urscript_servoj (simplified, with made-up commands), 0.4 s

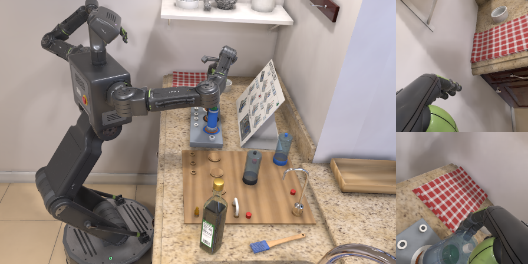R joints 99 33 -86 75 115 -70 -33, 552 -93 172, -1 -1 -100, 28 96 -1, 51, tips 15 10 125, 24 75 126, 5 75 126, -10 42 56, -22 42 51. L joints 112 107 -62 131 103 -98 26, 260 404 250, 0 -1 -100, -100 0 0, 96, tips 15 12 123, 21 -106 124, 4 -106 125, -13 -107 122, -28 -104 102. Torso joints 420. Base. Camera -466 -1403 1022, 48 67 -57, 83 -55 7
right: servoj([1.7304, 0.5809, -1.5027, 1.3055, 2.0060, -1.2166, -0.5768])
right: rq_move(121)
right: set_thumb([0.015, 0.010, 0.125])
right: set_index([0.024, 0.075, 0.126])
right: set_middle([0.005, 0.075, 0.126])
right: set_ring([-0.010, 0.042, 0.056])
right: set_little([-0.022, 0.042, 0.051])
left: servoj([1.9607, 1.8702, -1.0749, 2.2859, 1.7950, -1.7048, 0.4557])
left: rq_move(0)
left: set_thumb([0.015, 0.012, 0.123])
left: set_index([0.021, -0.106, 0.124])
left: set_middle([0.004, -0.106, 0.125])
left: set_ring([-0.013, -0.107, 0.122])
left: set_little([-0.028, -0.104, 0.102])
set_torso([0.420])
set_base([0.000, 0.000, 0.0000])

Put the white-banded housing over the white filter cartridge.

right: servoj([1.7246, 0.5754, -1.5041, 1.2939, 2.0080, -1.2257, -0.5796])
right: rq_move(160)
right: set_thumb([0.016, 0.048, 0.116])
right: set_index([0.021, 0.055, 0.121])
right: set_middle([0.006, 0.056, 0.120])
right: set_ring([-0.011, 0.043, 0.056])
set_base([0.000, 0.000, -0.0001])
